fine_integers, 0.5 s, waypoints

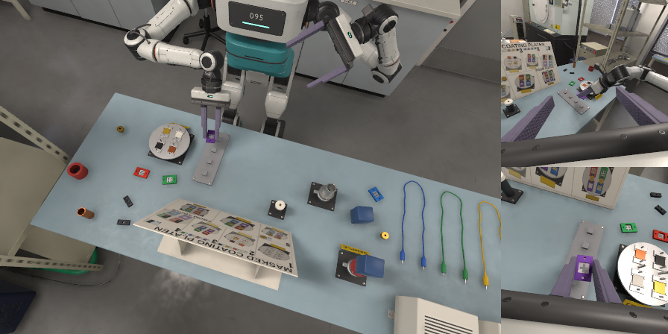R 532 -74 87, 57 7 -82, 11 -99 -1, 33. L 368 183 340, 53 -77 -35, -70 -64 33, 128. Base. Camera 982 147 910, -40 -5 -92, -23 97 4
53219,-7351,8691,-29499,-1659,-9339,3262,36777,18321,33954,20335,-6363,11634,12800,0,0,0

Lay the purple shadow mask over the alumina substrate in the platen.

53917,-18261,10454,-30075,547,-9374,2314,36778,18327,33936,20349,-6356,11626,12800,21,0,-1
